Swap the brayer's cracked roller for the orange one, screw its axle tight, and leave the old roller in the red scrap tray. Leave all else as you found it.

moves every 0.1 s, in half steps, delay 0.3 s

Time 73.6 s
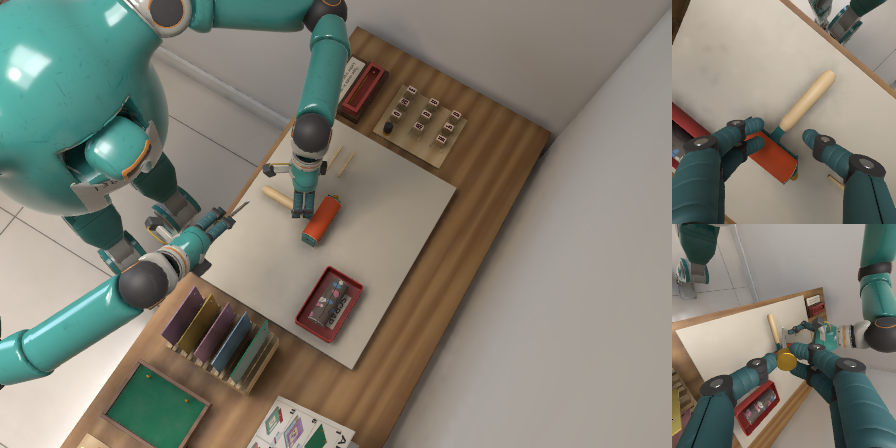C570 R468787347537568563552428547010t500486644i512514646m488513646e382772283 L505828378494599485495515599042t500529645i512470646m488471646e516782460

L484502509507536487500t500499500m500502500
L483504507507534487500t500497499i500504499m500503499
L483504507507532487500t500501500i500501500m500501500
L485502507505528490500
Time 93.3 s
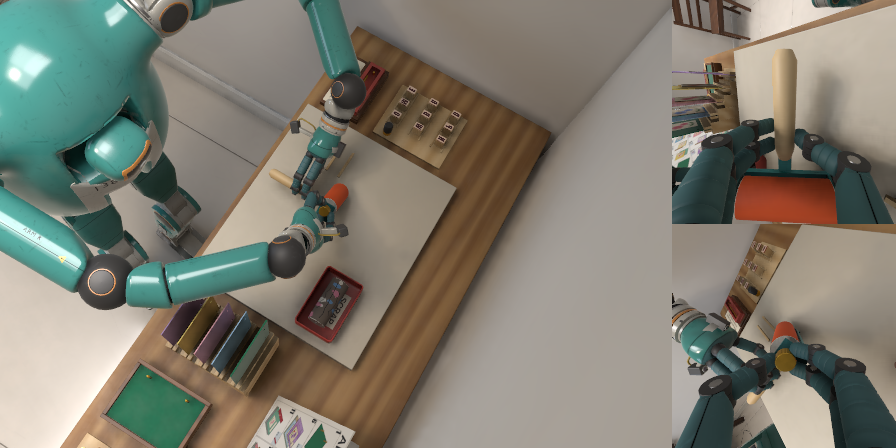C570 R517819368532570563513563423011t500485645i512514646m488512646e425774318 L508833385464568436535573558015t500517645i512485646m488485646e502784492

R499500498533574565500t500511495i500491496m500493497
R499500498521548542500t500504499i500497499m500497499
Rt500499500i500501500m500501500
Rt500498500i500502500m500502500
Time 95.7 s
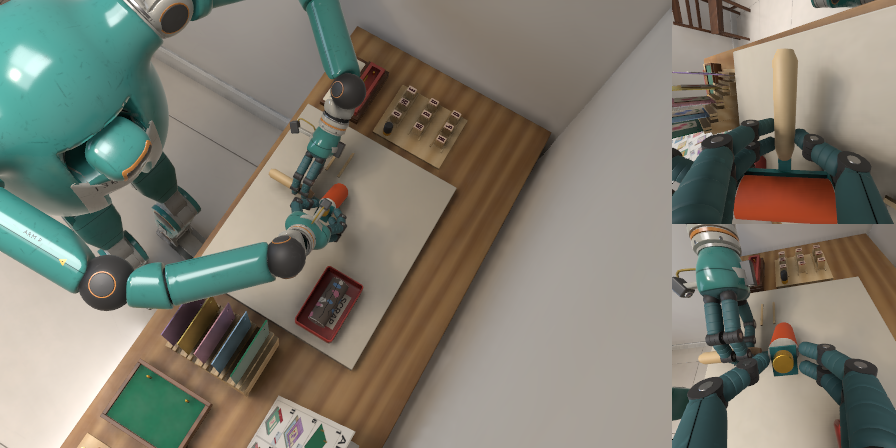C570 R518818367532571563591496459031t500476645i512524646m488524646e425776318 L508833385464568436535573558015t500517645i512485646m488485646e502784492

R500500500464422432500
R500498500464422430500
R499502503466422431500
R500500500464422432500
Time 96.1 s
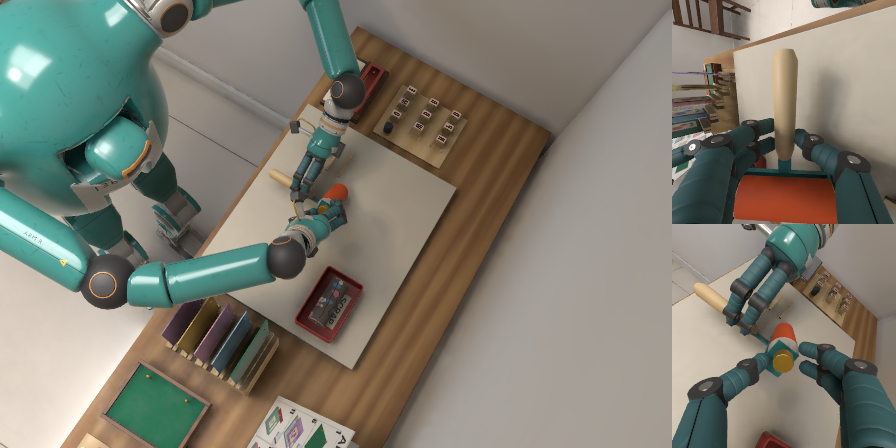C570 R518818367532571563581445521031t500476645i512524646m488524646e425777319 L508833385464568436535573558015t500517645i512485646m488485646e502784492

R500500500464422432500
R500500500464422432500
R500500500466422431500e499502498
R499500498465422429500t500503500i500496500m500497500
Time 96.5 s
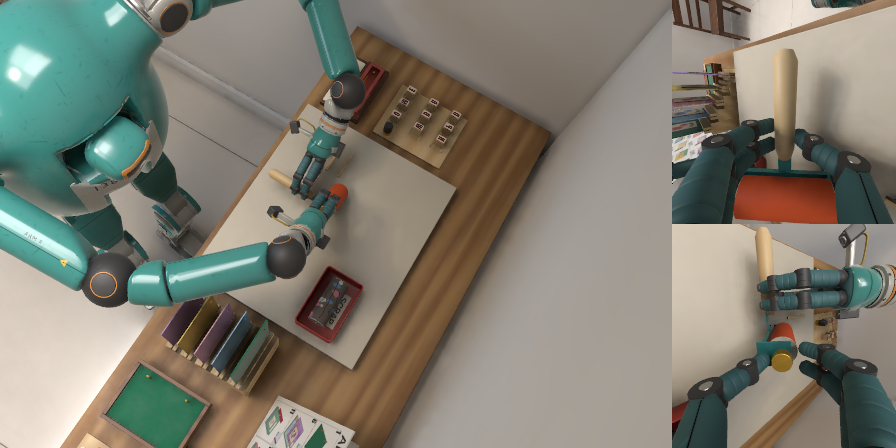C570 R517819368531571564519430569031t500476645i512524646m488524646e425779320 L508833385464568436535573558015t500517645i512485646m488485646e502784492

R499500498464424430500t500510500i500489500m500489500 Lm500520490
R500498500464424430500t500505500i500496500m500495500
R501500502464422432500t500507498i500495499m500495499
R500500500468426437500t500516493i500488495m500488495
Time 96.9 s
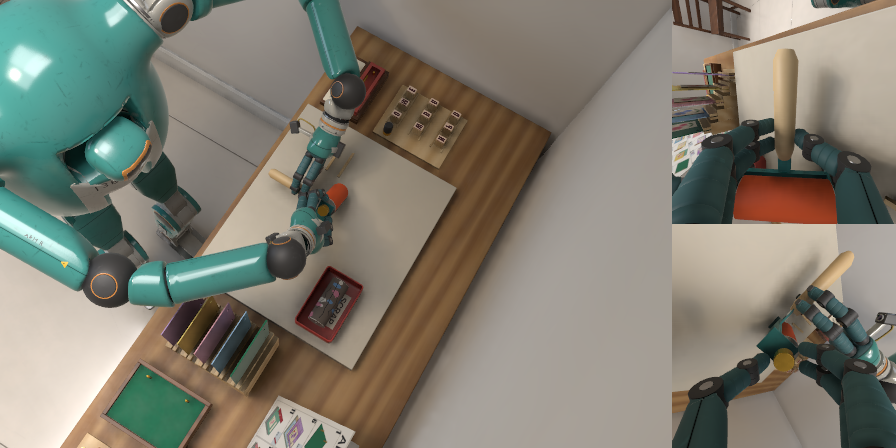C570 R517819367532570564453453575029t500477645i512522646m488523646e425780320 L508833385464568436535573558015t500517645i512485646m488485646e502784492

R498500501479454460500t500526487i500480492m500481492
R496502501t500525487i500481492m500480492
Rt500525487i500482492m500479491
R498500501504506505500t500522489i500484494m500482493
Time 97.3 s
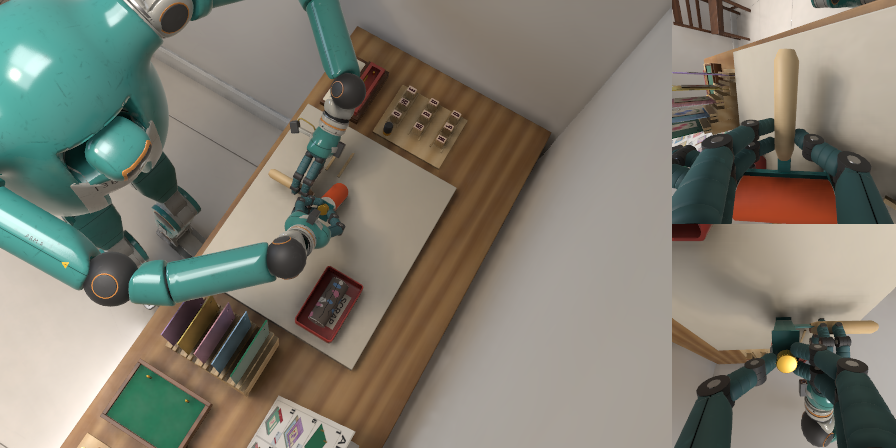C570 R518819367531571564409504540011t500486643i512513645m488515645e425781320 L508833385464568436535573558015t500517645i512485646m488485646e502784492

R500500500515534529500t500525487i500482493m500480492e499492496
R500500500528562556500t500524487
R498500501533576567500i500483492
R499502503536578570500t500521490i500485494m500483493
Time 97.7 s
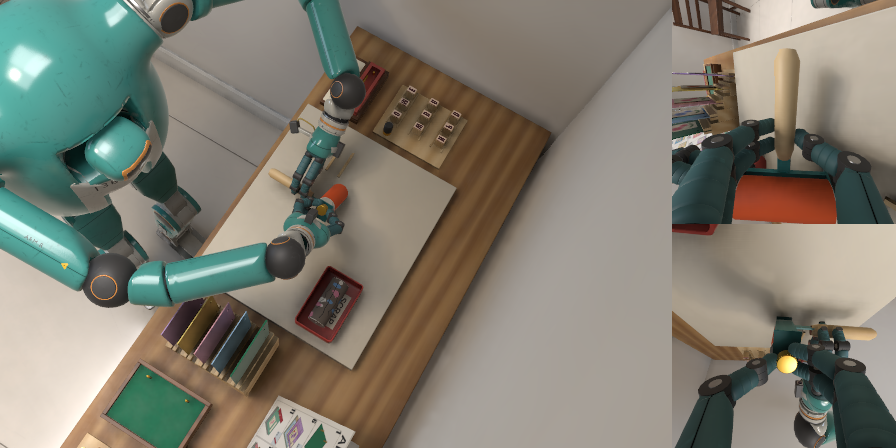C570 R517819367532570564413495549010t500486643i512513645m488515645e425781320 L508833385464568436536573558015t500517645i512485646m488485646e502784492

R500500500536578570500t500523488i500484493m500481492
R500498500536578570500t500522489e501492496
R500498500536580568500i500485493m500482492
R500500500534580569500
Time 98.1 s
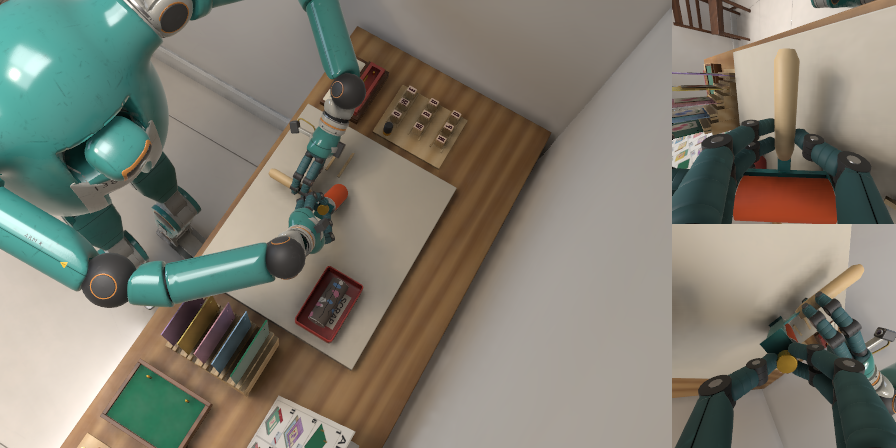C570 R517819367531570564467445577010t500486644i512513645m488515645e425780320 L508833385464568436535573558015t500517645i512485646m488485646e502784492

R500498500535578571500
R500498500536578570500
R500500500536580570500t500516493i500489496m500487495e499490496
R499500498536580570500t500514494i500491497m500489496
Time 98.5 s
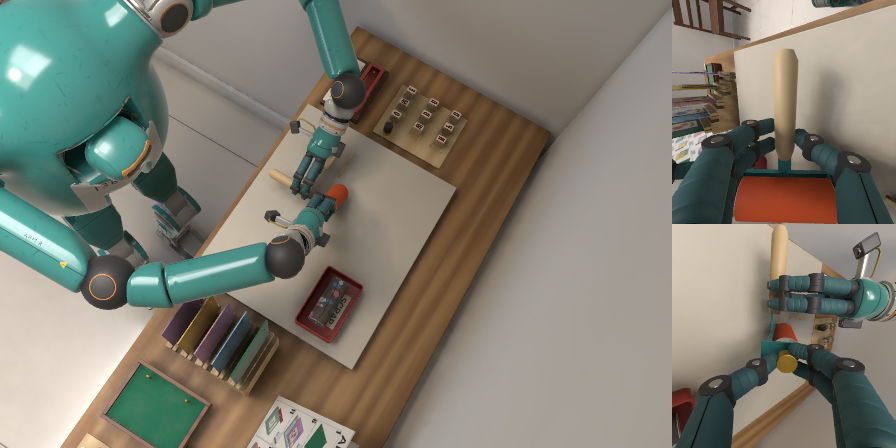C570 R517819368531571563544430556010t500486644i512513645m488515645e425779319 L508833385464568436535574558015t500517645i512485646m488486646e502784492

R499498498536578568500
R501500497536578570500
R501500497535578571500
R502500499535580571500t500518492i500489496m500487495e501488496
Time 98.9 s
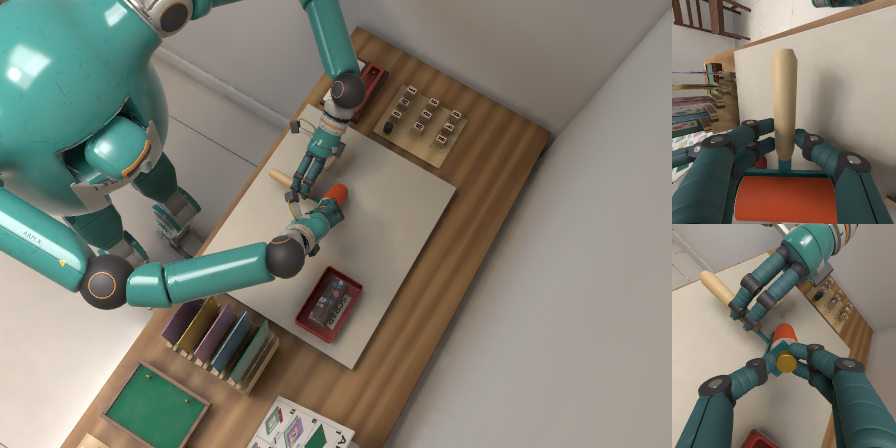C570 R517819368532570564591460499011t500485644i512513645m488515645e425778318 L508833385464568436535573558015t500517645i512485646m488485646e502784491

R500500500536580570500t500520490i500488494m500485494
R499500498536578570500i500487494
R499500498534578569500
R500498500534578569500i500488495e501484496
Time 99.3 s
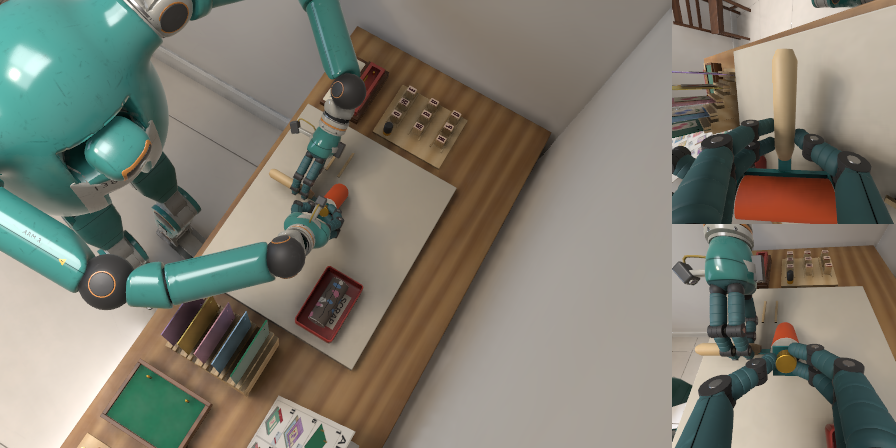C570 R517819368532570564585509448011t500485644i512513645m488515645e425776318 L508833385464568436535573558015t500517645i512485646m488485646e502784491

R500498500536580570500
R502500499536580570500
R499500498536578570500
R500500500536578570500
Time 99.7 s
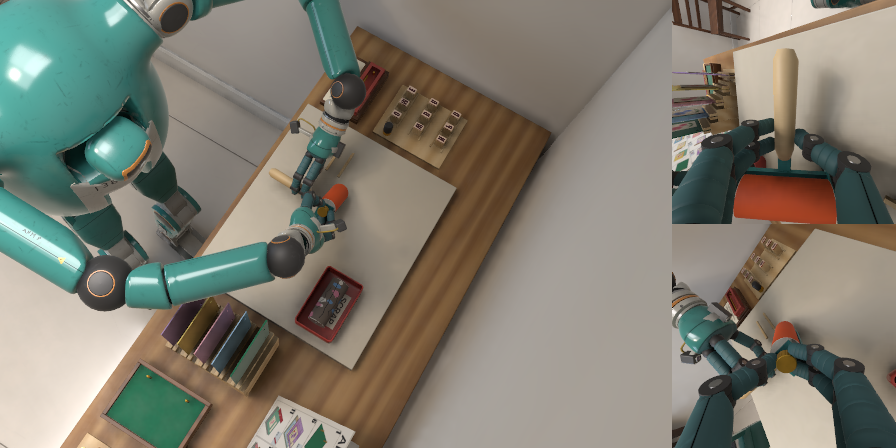C570 R517819368532571563526558423011t500486644i512512645m488515645e425774317 L508833385464568436535573558015t500517645i512485646m488485646e502784491

R500500500536578570500e501484496
R498500501533574565500t500516493i500490496m500488495
R498500501521546542500t500505498i500497499m500496499
R500498500509516516500t500499500i500501500m500501500
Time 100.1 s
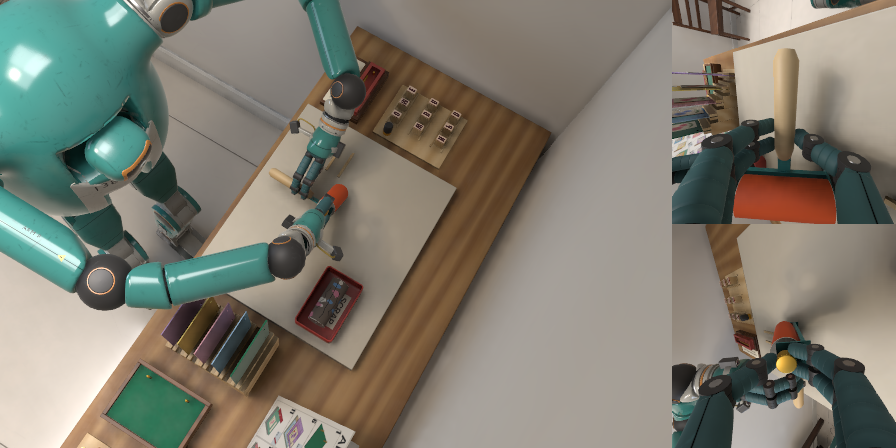C570 R517819367532570564450569448011t500486644i512512645m488515645e425772317 L508833385464568437535573558015t500517645i512485646m488485646e502784491

R500500500501504504500t500498500i500502500m500502500
Rt500497500i500503500m500503500
Rt500497500i500504500m500504500
Rt500493500i500509500m500506500
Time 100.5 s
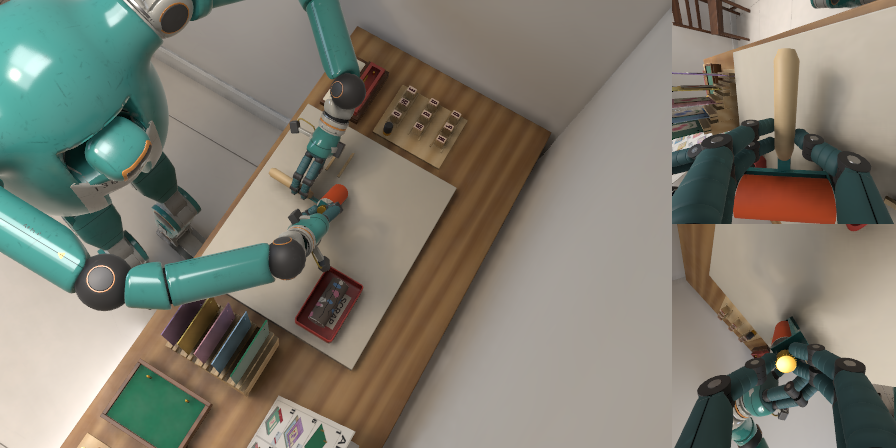C570 R517819367531570564422558475014t500484644i512514645m488516646e426770316 L508833385464568436536573558015t500517645i512485646m488485646e502784492

Rt500493501i500507501m500505501
Rt500495501i500506501
R500500500498494494500m500502501
R500500500487470473500
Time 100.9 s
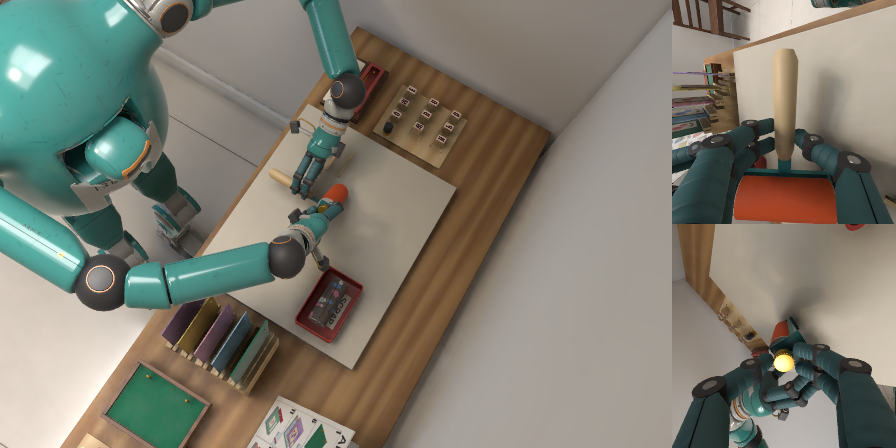C570 R517819367532571563422557475025t500478645i512520645m488521646e426770316 L508833385464568436535573558015t500517645i512485646m488485646e502784492

R498500501474442449500m500501500
R499498503468430437500
R501500502467428435500
R500502500465426435500
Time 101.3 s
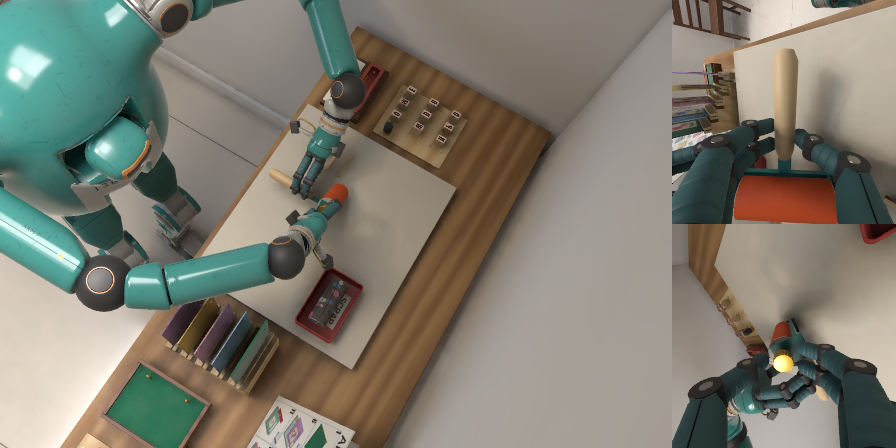C570 R517819367532570564436565460031t500475645i512524646m488523647e425771316 L508833385464568436535573558015t500517645i512485646m488485646e502784492

R499500498465426435500e499502504
R499500498467428435500
R500500500467428435500
R499502503467426435500
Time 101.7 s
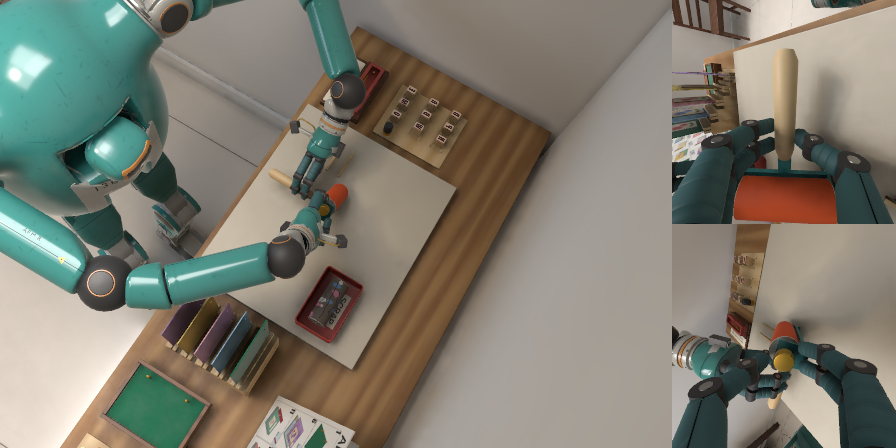C570 R517819367531571563512563423031t500475645i512524646m488524647e425774317 L508833385464568436535573558015t500517645i512485646m488485646e502784492

R500498500467426435500
R500500500465426435500
R500500500465428435500
R500500500467428435500e500502500
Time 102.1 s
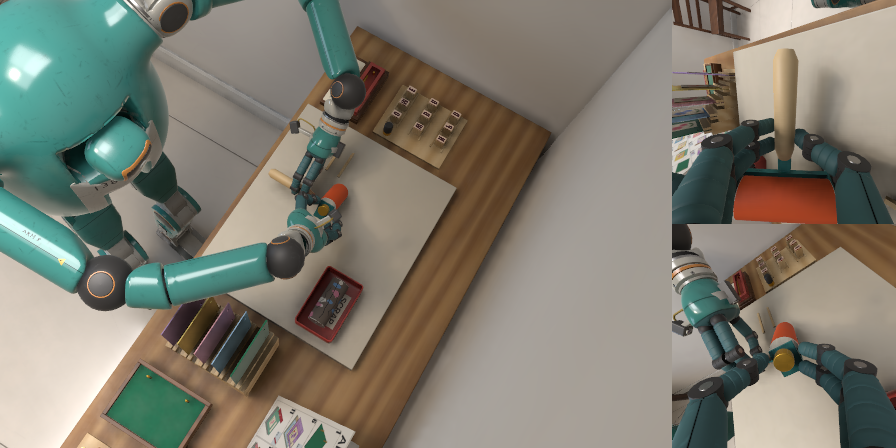C570 R517819367532570564574523437032t500475645i512524646m488524647e425776318 L508833385464568436535573558015t500517645i512485646m488485646e502784492

R500500500467426435500
R499500498465426435500
R500500500467426435500
R501500502467426435500
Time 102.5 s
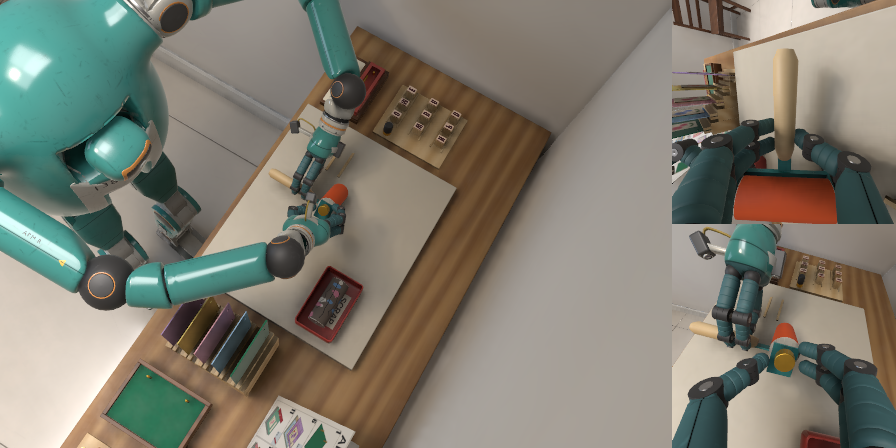C570 R517819367532570564594470486032t500475646i512524646m488524647e425777318 L508833385464568436535573558015t500517645i512485646m488485646e502784492

R500500500467428435500
R498500501467428435500
R500500500465426435500e500500500
R501500502465426435500
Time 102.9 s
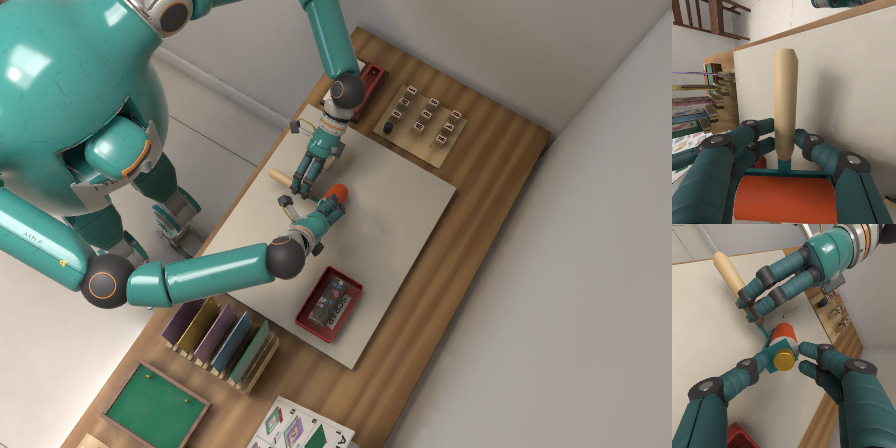C570 R517819367532570564567436537032t500475646i512524646m488524647e425779319 L508833385464568436535573558015t500517645i512485646m488485646e502784492

R500498500467426435500
R500500500467426435500
R500500500467428435500t500504500i500496500m500496500
R500500500467428435500t500511500i500489500m500489500
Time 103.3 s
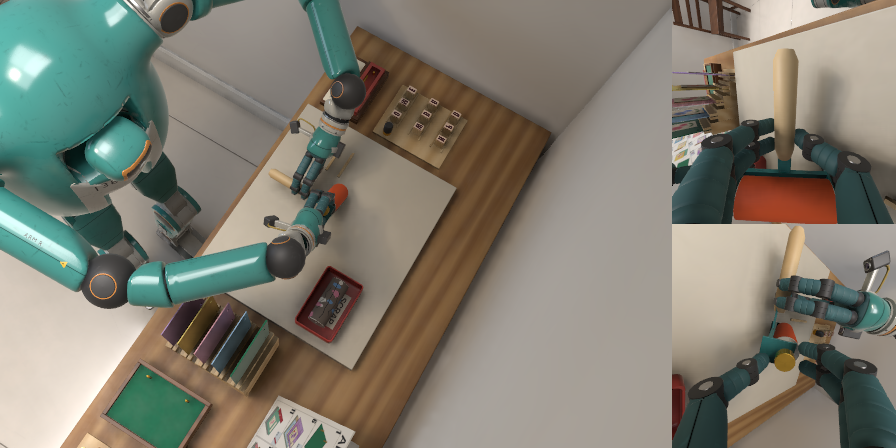C570 R517819367531571564502433574032t500475646i512524646m488524647e425779319 L508833385464568436535573558015t500517645i512485646m488485646e502784492

R500500500467426435500t500507498i500495499m500494499e499498498
R500500500465426435500t500502500i500498500m500497500
R500500500468432439500t500502500i500499500m500498500
R500498500482458462500t500513495i500490497m500490496
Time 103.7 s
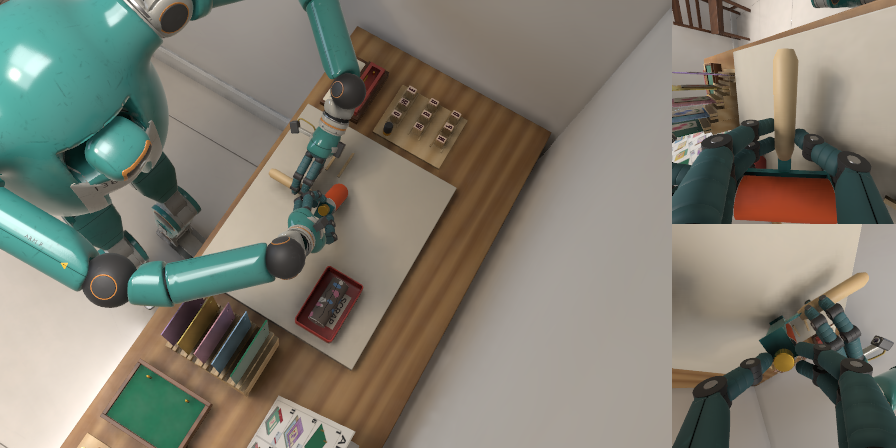C570 R517819367531570564435467568020t500481646i512518647m488518647e425781320 L508833385464568436535573558015t500517645i512485646m488485646e502784492

R497500499493486485500t500524489i500481493m500481492
Rt500528485i500479491m500478490
R500500500502506506500t500524487i500485493m500479491
R500500500516532531500t500522489i500487494m500481492
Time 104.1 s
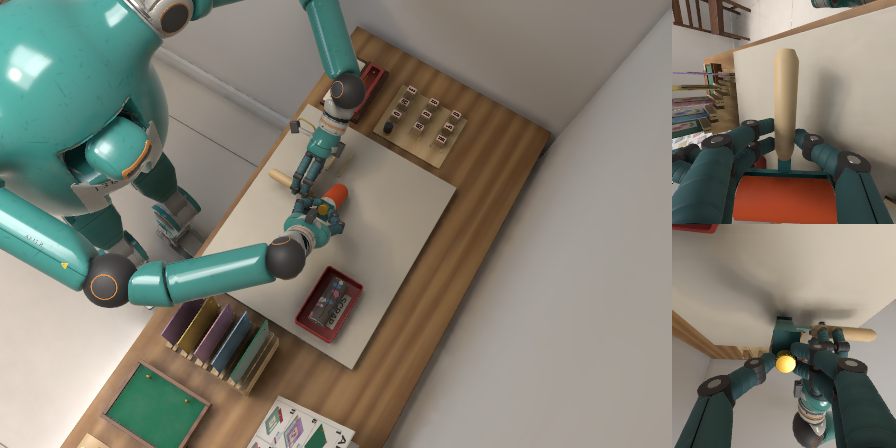C570 R517819367531570564408505539013t500484645i512513645m488515646e425781320 L508833385464568436535573558015t500517645i512485646m488485646e502784492

R500500500528562556500t500516493i500492497m500485495
R500500500533576567500t500514494i500493497m500486495
R500498500536578568500t500515494i500492497e499492498
R500498500536580570500t500517492i500490496m500484493
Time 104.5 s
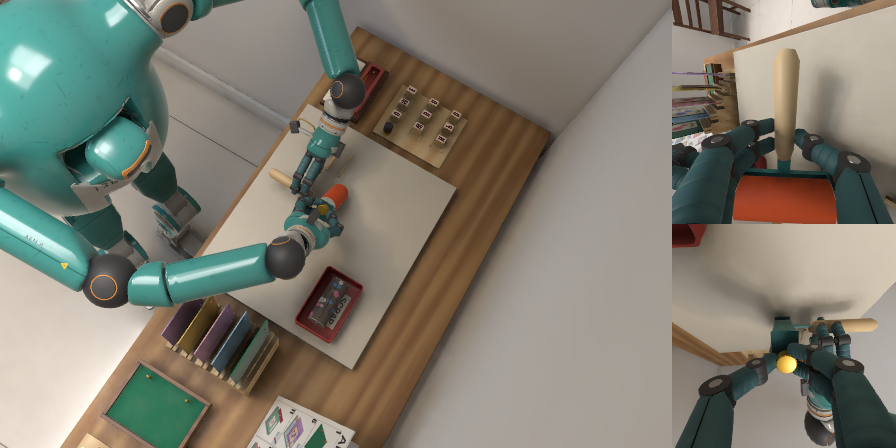C570 R517819367531571564421482559011t500486644i512512645m488515646e425781320 L508833385464568436536573558015t500517645i512485646m488485646e502784492

R500498500536580570500t500514494i500492497m500486495
R500500500536578570500i500493497m500487495
R499498498536578570500t500512495i500494498m500488496
R499498498535580571500e500490494
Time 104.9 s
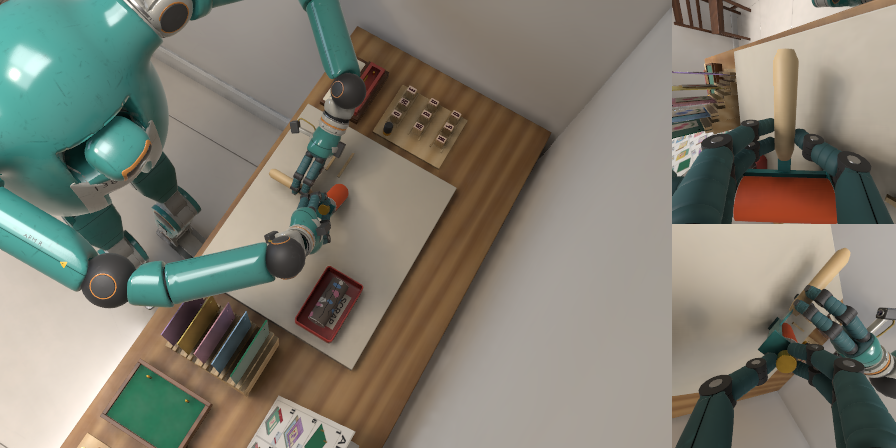C570 R517819367532570564486437577011t500485644i512512645m488515646e425780320 L508833385464568436535573558015t500517645i512485646m488485646e502784492

R499498498534580569500
R501498497536578568500t500514494i500492497m500487495
R501498497536578570500t500516493i500491496m500486494
R499498498536580570500t500517492i500490496m500485494e501488496
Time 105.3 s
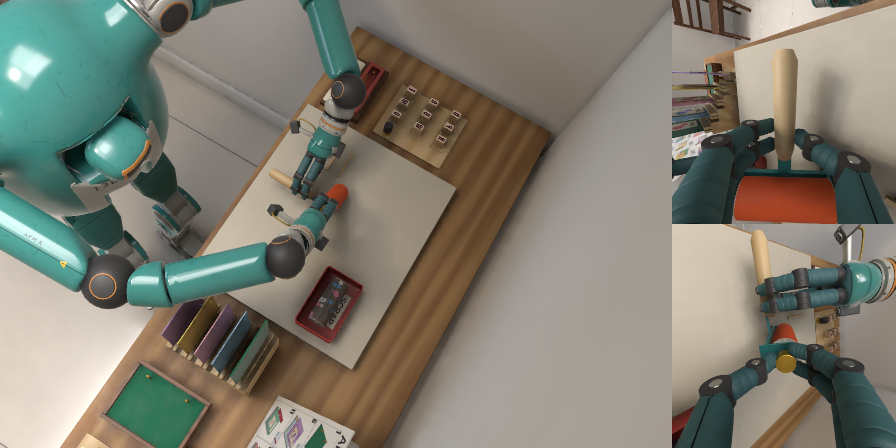C570 R517819367532571563560433545012t500485645i512512645m488515646e425779319 L508833385464568436535573558015t500517645i512485646m488485646e502784492

R500500500536580570500i500491496
R501500497536580570500
R501500497536578570500
R499498498536578568500
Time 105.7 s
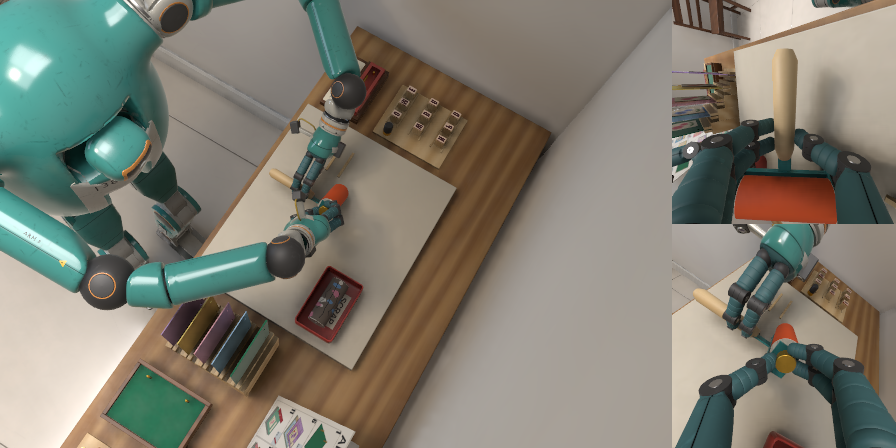C570 R517819368532570564595473483011t500485645i512512645m488515646e425777318 L508833385464568436535573558015t500517645i512485646m488485646e502784491

R499498498535578571500e500486492
R499498498535578571500
R501500497536580570500
R500498500536580568500
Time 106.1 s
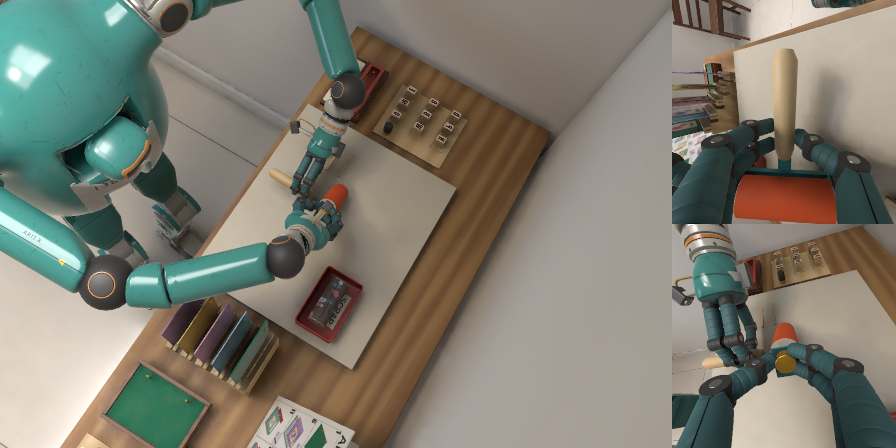C570 R517819368532570564575523438011t500485645i512512645m488515646e425777318 L508833385464568436535573558015t500517645i512485646m488485646e502784491

R500500500536578570500e499486498
R500500500536578570500
R499498498536578570500t500515494i500493498m500486495
R498498501536578570500t500517492i500492497m500485494
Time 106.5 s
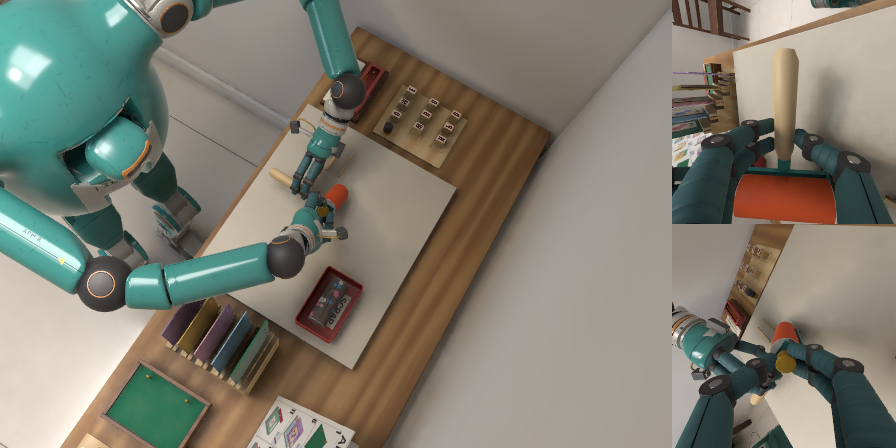C570 R517819367532570564497568426011t500485645i512512645m488515646e425773317 L508833385464568437535573558015t500517645i512485646m488485646e502784492

R500500500533574565500t500513495i500493498m500488496
R500500500521546542500t500504499i500497499m500496499
R498498501507518517500t500499500i500501500m500501500
Rt500498500i500502500m500502500
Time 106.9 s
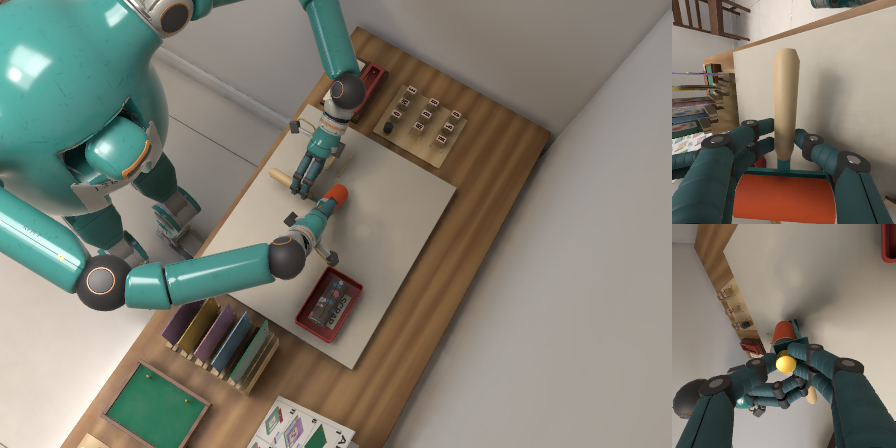C570 R517819367532570564429562466011t500485645i512512645m488515646e426771317 L508833385464568436536573558015t500517645i512485646m488485646e502784492

R498500501500500500500t500497499i500503499m500503499
Rt500496499i500504499m500504499
Rt500493500i500509501m500506500
Ri500509502
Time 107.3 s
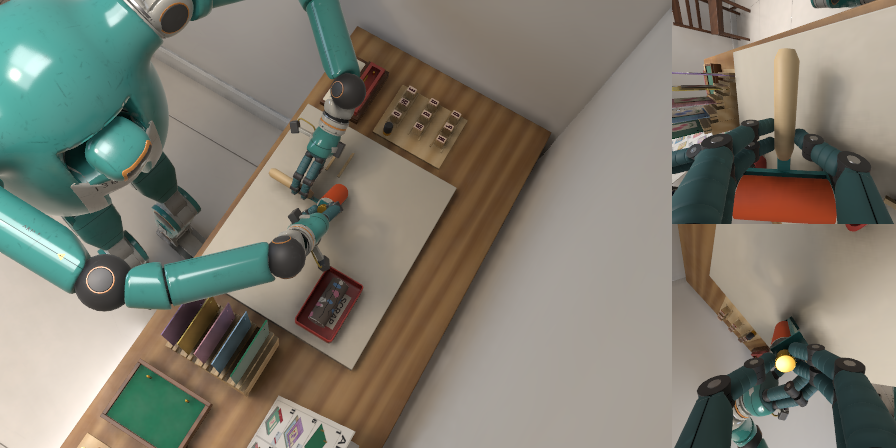C570 R517818367531571563422558474016t500482645i512514645m488517647e426771316 L508833385464568436536573558015t500517645i512485646m488485646e502784492

Rm500504501
R500500500498496494500
R500500500485470473500
R500500500474442449500e501502504
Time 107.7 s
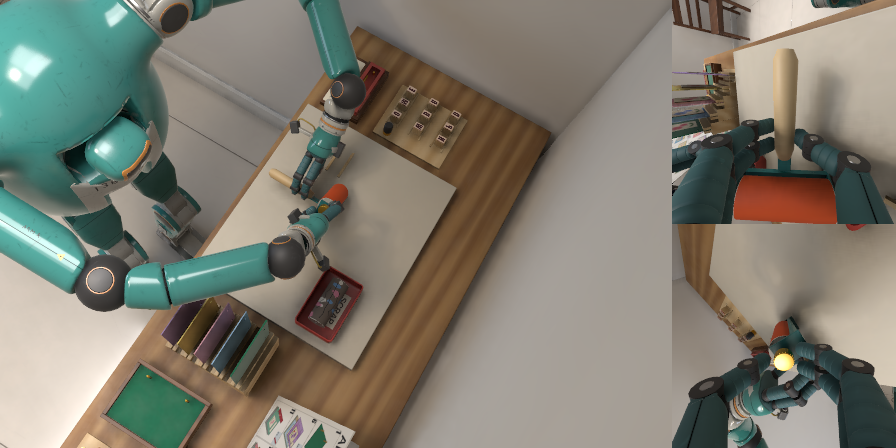C570 R517819367531571564423558474030t500476645i512523646m488523646e425771316 L508833385464568436535573558015t500517645i512485646m488485646e502784492

R500500500468428439500
R500500500467428435500
R500502500467428435500
R500500500467426435500
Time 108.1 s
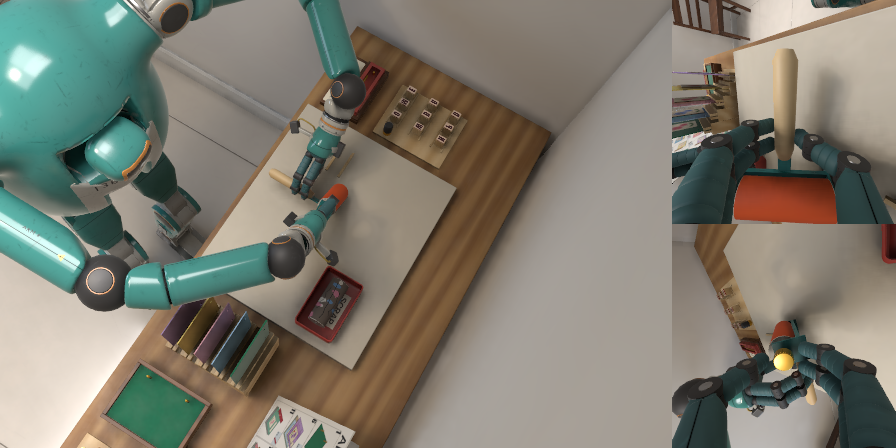C570 R517818367531571564459570442031t500475645i512524647m488524647e426772317 L508833385464568436535573558015t500517645i512485646m488485646e502784492

R500498500465426435500
R500500500467426433500
R498500501467426435500
R498500501467428435500e498502501
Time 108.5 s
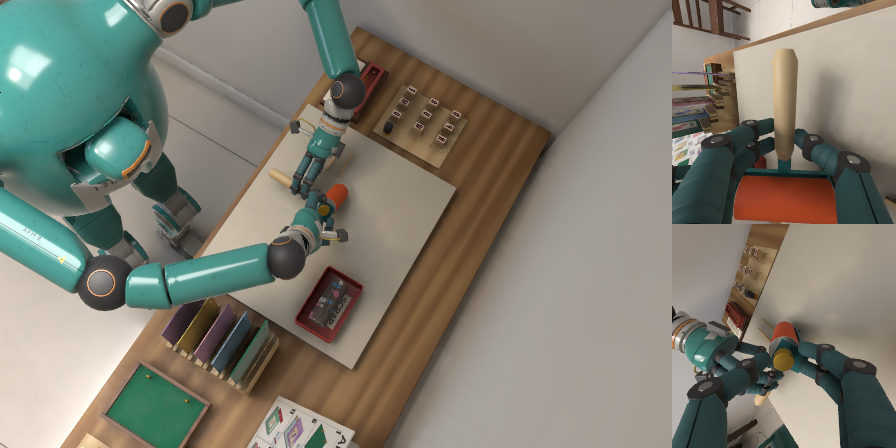C570 R517819367531571563530556423031t500475645i512524647m488524647e425775317 L508833385464568436535573558015t500517645i512485646m488485646e502784492

R501500502467428435500
R500500500465426435500
R500502500465426435500
R499500498467426435500
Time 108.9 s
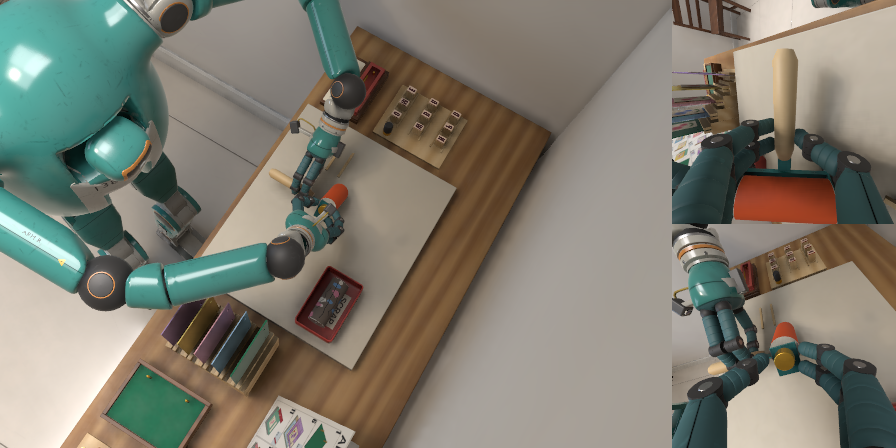C570 R517818367532570563584509447031t500475645i512524647m488524647e425776318 L508833385464568436535573558015t500517645i512485646m488485646e502784492

R500500500467426435500
R500500500467428435500
R500500500467428435500e499502498
R500500500467426435500
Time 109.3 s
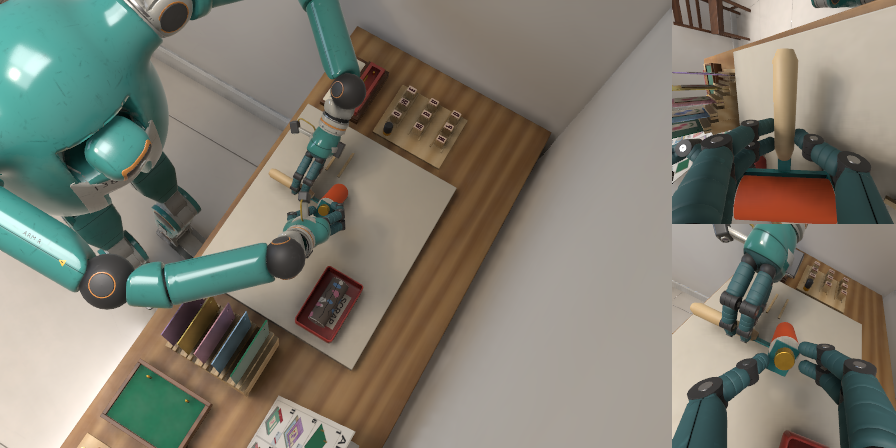C570 R517819367531571564593464495031t500475645i512524647m488524647e425778319 L508833385464568436535573558015t500517645i512485646m488485646e502784492

R500498500465426435500
R499500503465426435500
R501500502467426435500
R500500500467426435500
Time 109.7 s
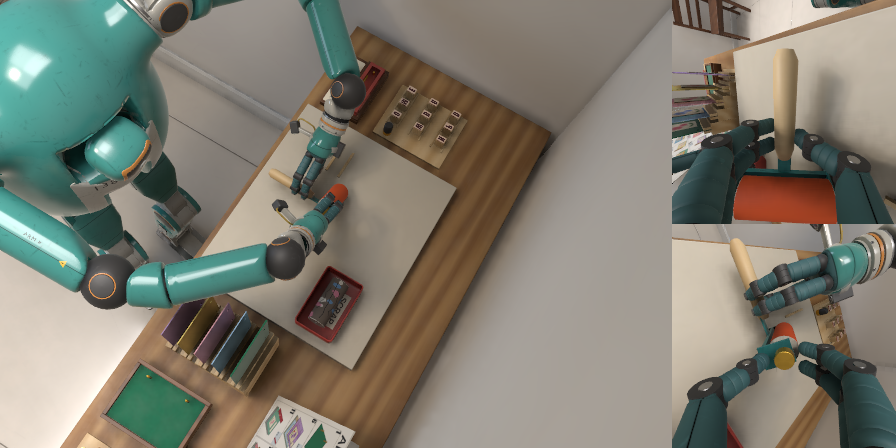C570 R517819367532570564553431550031t500475645i512524647m488524647e425779319 L508833385464568436535573558015t500517645i512485646m488485646e502784492

R499500498467428435500
R500500500467428435500t500503500i500496500m500495500e499500496
R500500500467426435500t500511500i500489500m500489500
R500498500465426433500t500507498i500494498m500494498
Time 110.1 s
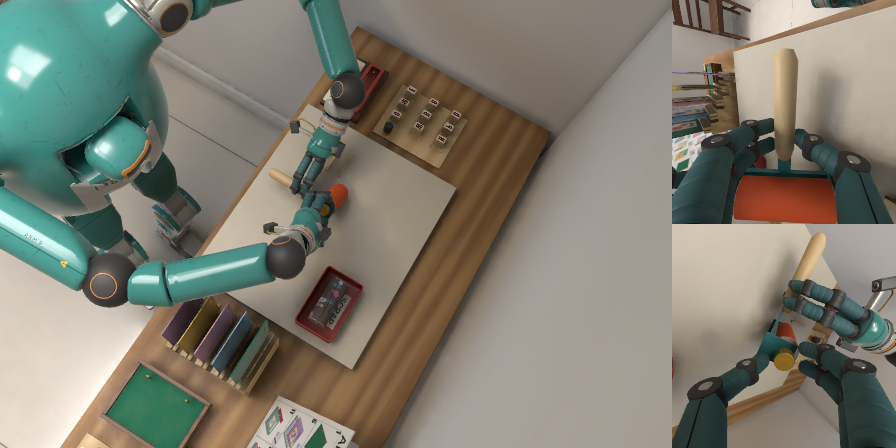C570 R517819367531571564482438577031t500475645i512524647m488524647e425780320 L508833385464568436535573558015t500517645i512485646m488485646e502784492

R500500500465426433500t500501500i500498500m500497500
R500500500469432441500t500502499i500498499m500497499
R499500498482458464500t500514495i500489497m500489497 Lt500470484i500522490m500520492
Rt500525489i500480492m500481492
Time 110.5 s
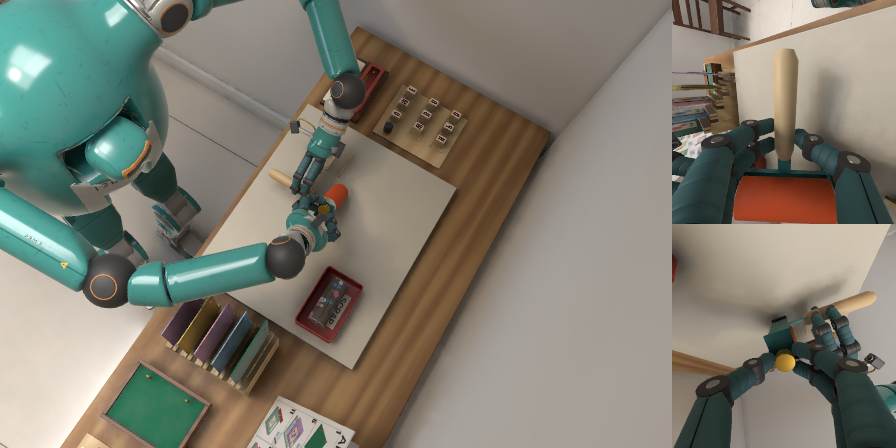C570 R517819367532571563417488555018t500482644i512517646m488516646e425781320 L508833385464568436535573558015t500517645i512485646m488485646e502784492

R499500498499498498500t500527486i500479491m500478490
R500500500502506506500t500523488i500484493m500480491
R500500500515534529500t500518492i500488495m500484493
R500500500527562554500t500515493i500490496m500485494
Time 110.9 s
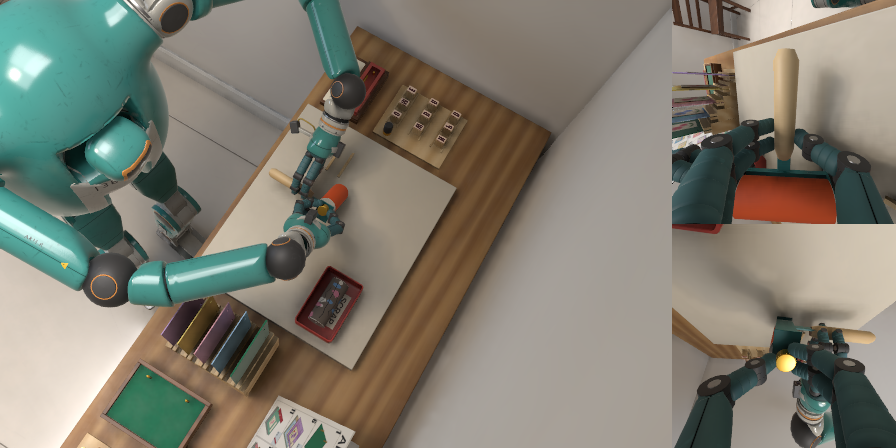C570 R517819367531570564408506538011t500485644i512512645m488514646e425781320 L508833385464568436535573558015t500517645i512485646m488485646e502784492

R498500501535576567500t500515494m500486495e499492496
R501498502536578570500t500514494i500491497
R500500500536578570500t500516493i500490496m500485494
R500502500535578571500t500518492i500488495m500484493
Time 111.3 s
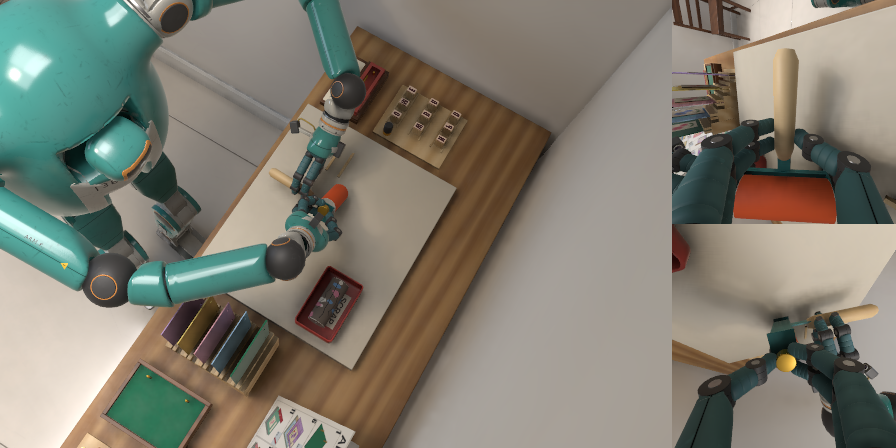C570 R517819367531571564426476563011t500485644i512512645m488514646e425781320 L508833385464568436535573558015t500517645i512485646m488485646e502784492

R499500498535580571500t500519491i500487495m500483493
R500498500536580568500t500514494i500491497m500487495e499494490
R499498498536580568500
R499498498536578570500t500512495i500492497m500488495
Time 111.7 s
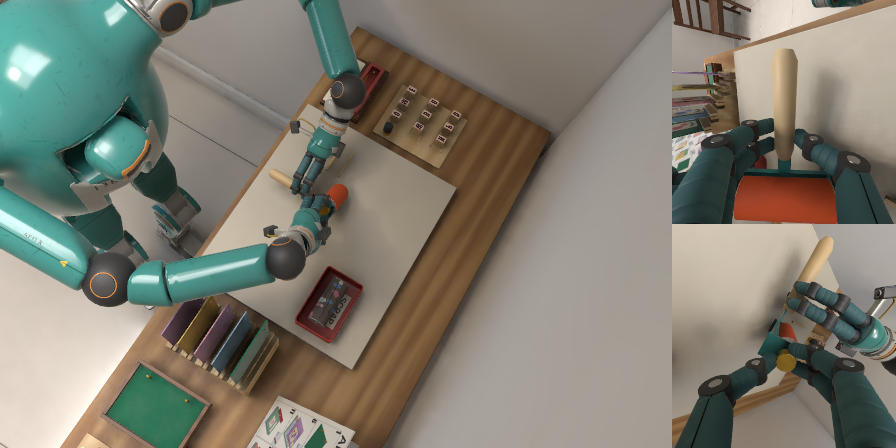C570 R517819367531571564495434575011t500485644i512512645m488514646e425780320 L508833385464568436535573558015t500517645i512484646m488485646e502784492

R502498499536578570500t500514494i500491496m500487495
R502498499536578570500t500516493i500490496m500485494
R500498500535578571500t500518491i500488495m500484493
R500500500535580571500e500488494
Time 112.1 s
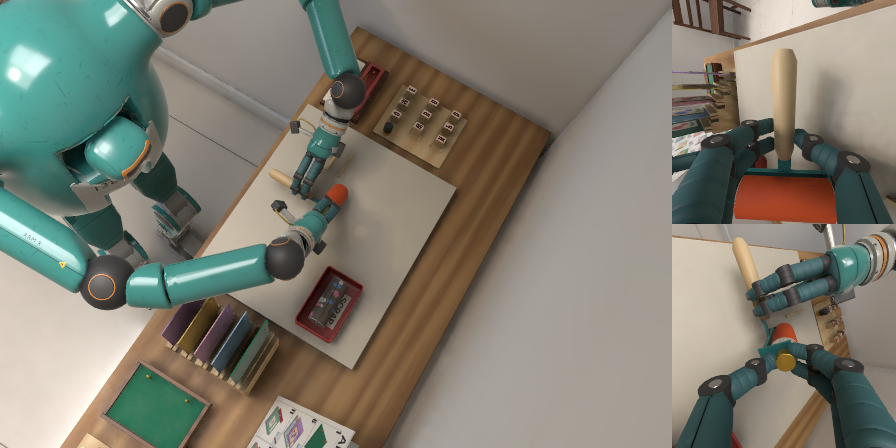C570 R517819367532570564573439531011t500485644i512512645m488514646e425779319 L508833385464568436535573558015t500517645i512484646m488485646e502784492

R499500498536580570500t500518492i500489496m500485494
R501500497536580568500
R501498497536578568500
R500498500536578570500
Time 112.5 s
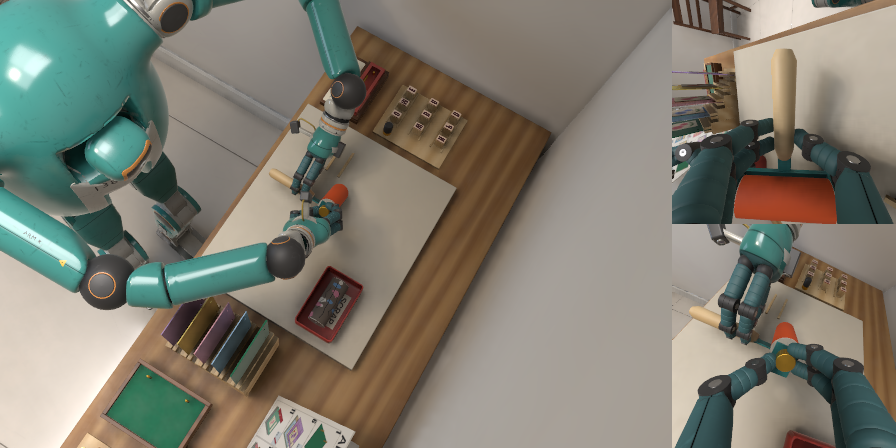C570 R517819367532571563595479476011t500485644i512512645m488514646e425777318 L508833385464568436535573558015t500517645i512484646m488485646e502784492

R500500500536578570500e501484497
R500500500535578571500
R500500500535580571500t500516492i500490496
R500500500536580570500 Lm500521490
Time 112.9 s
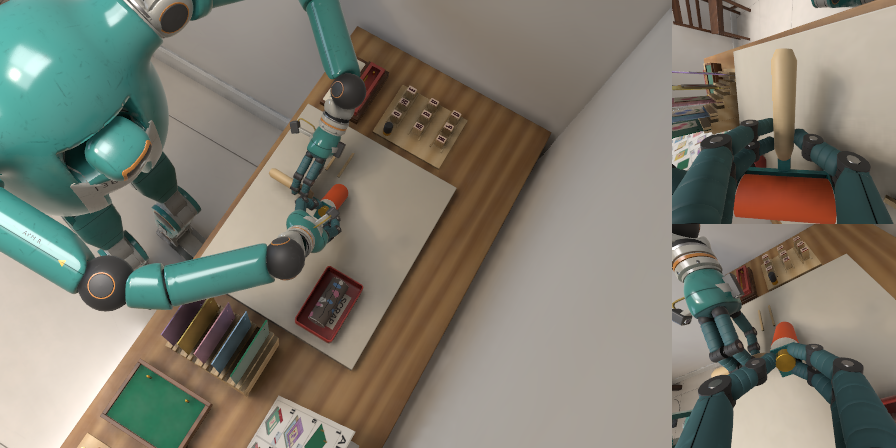C570 R517819367532570564554542427011t500485644i512512645m488514646e425775317 L508833385464568436535573558015t500517645i512484646m488485646e502784492

R500500500536578570500
R500498500536578570500
R500498500536578568500e501484496
R500500500533574565500t500513495i500492497m500488496
